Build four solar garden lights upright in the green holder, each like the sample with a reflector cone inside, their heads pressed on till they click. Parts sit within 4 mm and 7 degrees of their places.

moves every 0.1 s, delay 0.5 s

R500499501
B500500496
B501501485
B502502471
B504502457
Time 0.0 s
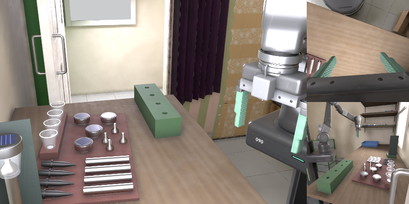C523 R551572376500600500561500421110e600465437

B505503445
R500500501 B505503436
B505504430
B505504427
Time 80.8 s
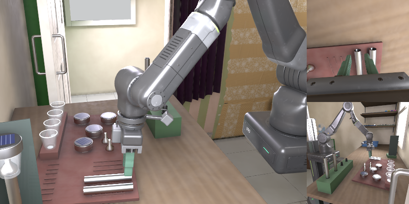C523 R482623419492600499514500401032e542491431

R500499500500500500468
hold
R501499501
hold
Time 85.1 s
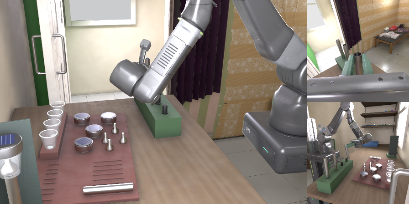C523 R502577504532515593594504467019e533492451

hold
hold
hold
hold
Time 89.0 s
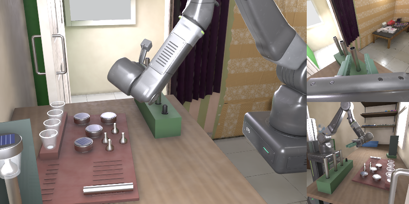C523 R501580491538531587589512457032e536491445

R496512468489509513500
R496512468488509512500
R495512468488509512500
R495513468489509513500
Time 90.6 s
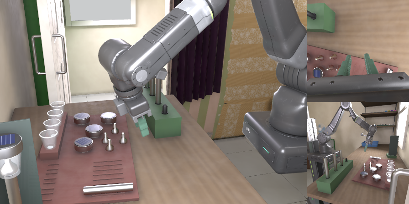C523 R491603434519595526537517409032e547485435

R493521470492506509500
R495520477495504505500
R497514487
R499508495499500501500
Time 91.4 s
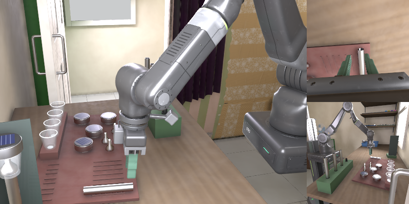C523 R484618409492600500514501401032e546490427

hold
hold
R501499502
hold
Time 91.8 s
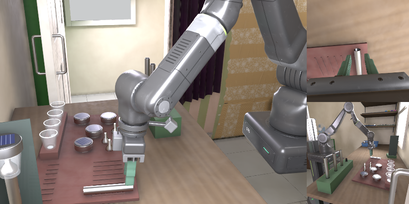C523 R484620408491600499514500401032e546490426

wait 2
R500506501
R499513500
R499517500
R499515500
R500509501
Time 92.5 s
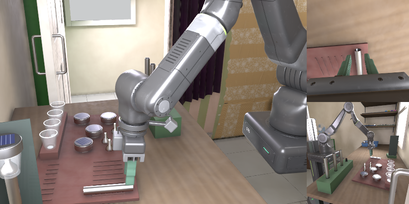C523 R484620408491600499514500401032e546490427

hold
hold
R501499500500500500468
hold
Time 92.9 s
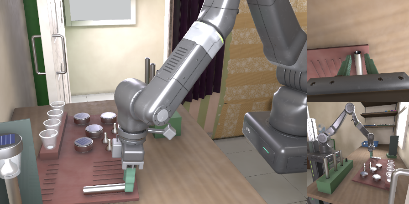C523 R484627408492600499515500401032e542494424

hold
hold
hold
hold
hold
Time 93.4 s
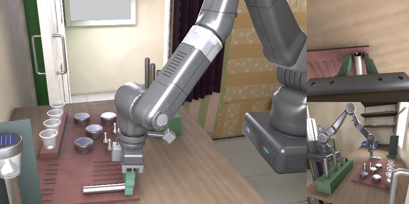C523 R484627408492600499515500401032e542495424

hold
R500496501
R500492501
R501483503
R503475507501499499500
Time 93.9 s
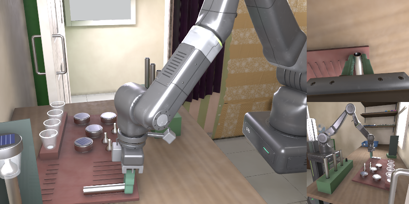C523 R484627408492600499515500401019e542495424

R507471517504496496500
R510471526508494492500
R511476528510492490500
R510481527511491489500
R509484526512490488500
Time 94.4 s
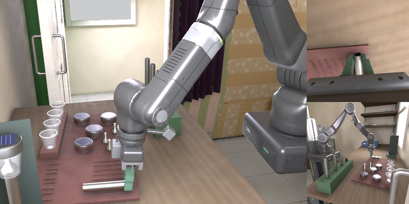C523 R484622409492600499515501401019e545491427

R510484526513490488500
R510485527513490488500
R510485527512490488500
R510485527512490488500
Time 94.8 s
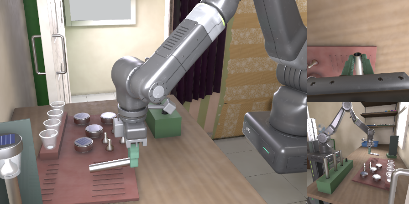C523 R488611419503599510525509404019e547486431

R509485527512490488500
R509485527512490488500
R509485528512490489500
R509485528513490489500
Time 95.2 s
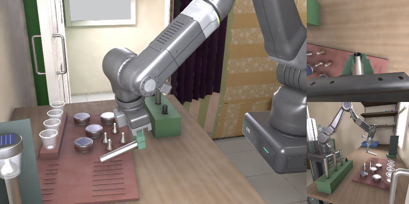C523 R491606428516595527540519410019e547487432

R509485527513490488500
R509486527512491488500
R509486527512491488500
R508485527512490488500
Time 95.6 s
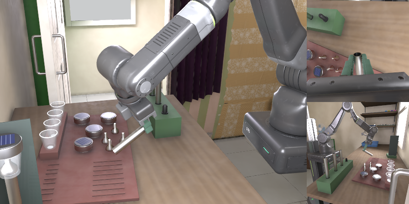C523 R495598441528583548558525423019e545488432

R508485527512490489500
R508485527512490489500
R508486527512490488500
R507486527512490488500
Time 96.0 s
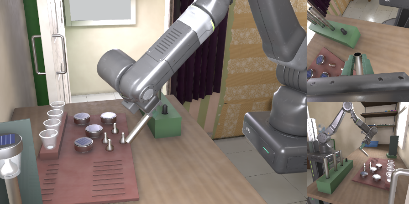C523 R499592453533567566573526437019e543489432

R507486527512490489500
R507486527512490489500
R507487527512490488500
R507487528512490488500
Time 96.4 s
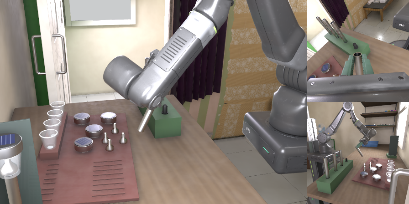C523 R502586464532549581586522453019e542490433

R508487529511491489500
R509489530509493492500
R509492530507495494500
R506497521504497497500
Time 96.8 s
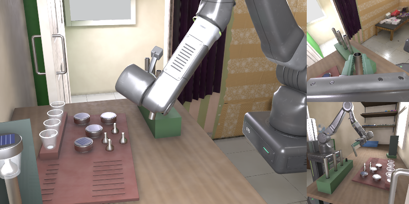C523 R505581474527531591594514468019e542490434

R503501510
R502501503
hold
hold
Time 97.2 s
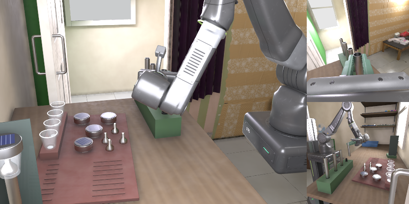C523 R508576488517511598598502483019e540489440

hold
hold
R501500500
hold
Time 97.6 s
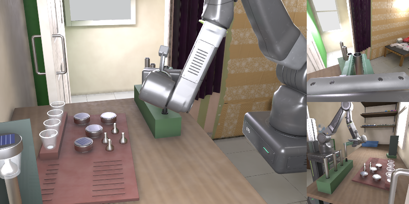C523 R509576493515508598599500485019e539489441

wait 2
R501505500
R501510500
R501512500
R501512500
R501512500
R501513500
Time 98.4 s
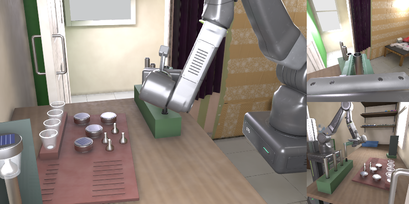C523 R509576492516508598599500484019e539490441

R501511500
R501507501
R501503501
hold
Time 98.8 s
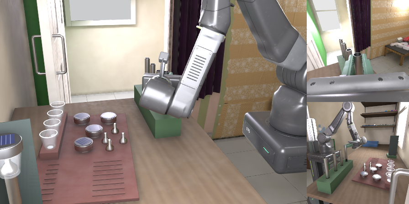C523 R509581492516508598599500484019e535494439

hold
R501500500500500500513
hold
hold
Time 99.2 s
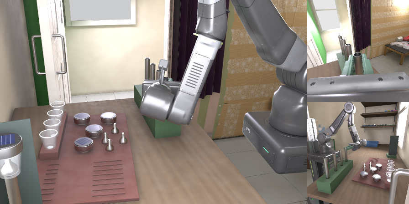C523 R509586492515508598599500484019e533496438

hold
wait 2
R501496501
R501492501
R502485500
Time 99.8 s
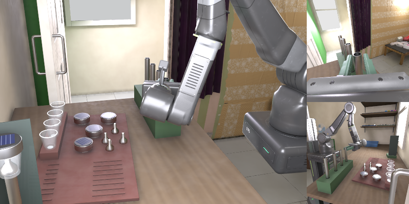C523 R509586492515508598599500484032e533497438

R499480500
R489480502498499500500
R477485503497498499500
R465494504493495498500
R456503504489491498507
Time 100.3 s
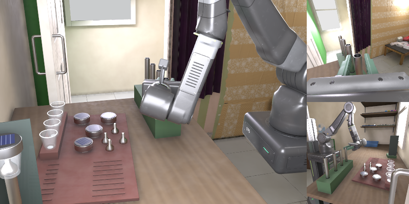C523 R509584492516508598599500484032e535494439

R454508504487489497500
R454511504486489497516
R454513504485489497500
R455514503484488497508
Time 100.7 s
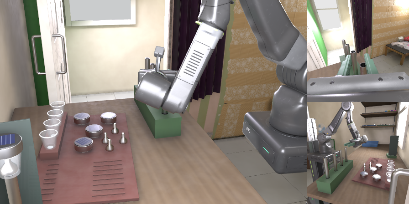C523 R502576493514512598599498486032e538490443

R455514503484488497500
R455515502485488497505
R455516502485488497500
R456516502485488497500
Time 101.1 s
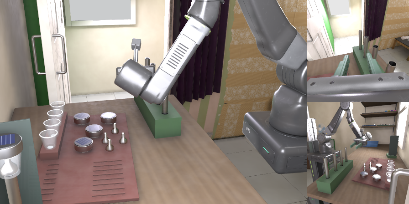C523 R482580495500531595600493502048e536490448

R457516502484488497500
R457517502484488497500
R457517501485489497500
R457518501485489497500
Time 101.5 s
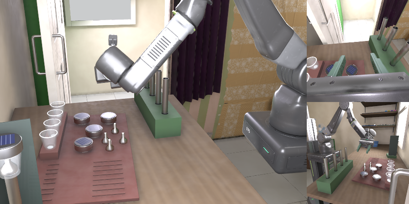C523 R462587496487551585597491520061e533492453

R457519502485489498500
R458519502486489498500
R463518503490492498500
R471515503494496499500
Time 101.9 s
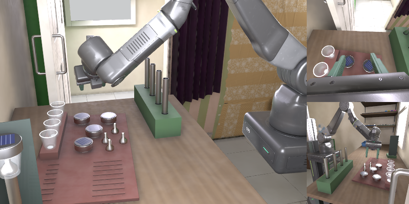C523 R443594497478570568592493538061e527498458

R483510503497498500500
R493505502
R499502501
hold
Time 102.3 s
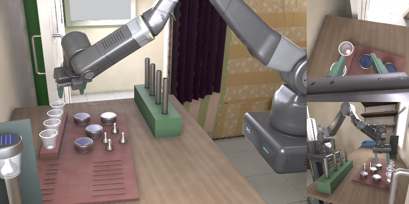C523 R425602499472583549585498552061e519508463

hold
hold
R500503501
R498507504
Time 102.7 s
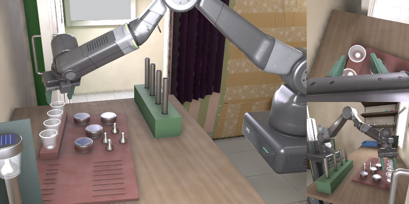C523 R418606500471585545584499555061e515513464

R495514507
R494518509
R495515508
R497509506
R499504503
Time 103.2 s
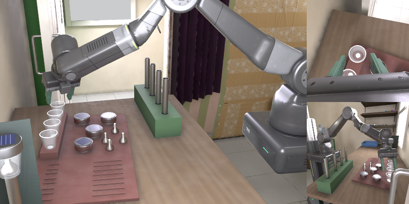C523 R418607500471585545584500555061e515515464

hold
hold
R501499499500500500474
hold
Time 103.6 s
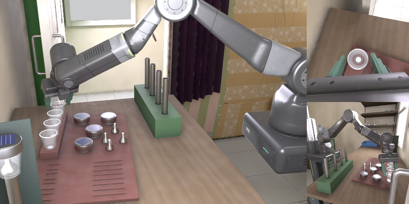C523 R415614504471585545584500555061e511521466

hold
hold
hold
hold
hold
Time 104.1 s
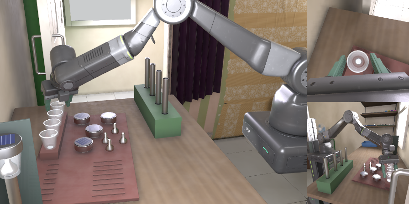C523 R415615504471585545584500555061e511521466

hold
R501496500
R501491500
R501480500
R503470501
R510461505500501500500
R519458511500502500500
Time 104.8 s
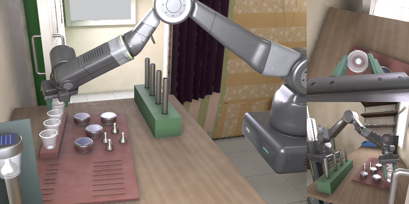C523 R415615504471585545584500555048e511521466

R528459518500504500500
R536464523500505500500
R540469527500505500500
R542472528500506500500
